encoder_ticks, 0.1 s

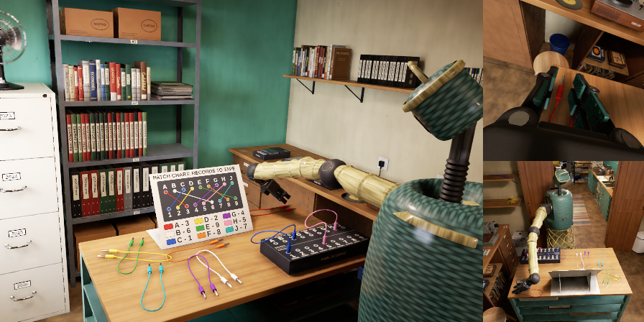R joints 94 25 38 27 -90 -88 -70, 952 -672 881, -25 -72 -65, -95 32 1, 31. Torso joints 599. Camera -149 907 1575, 64 -72 -26, -74 -67 5
3116,2336,2485,2361,1018,1049,1253,31,599

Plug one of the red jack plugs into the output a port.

3120,2342,2483,2375,1018,1052,1259,31,599
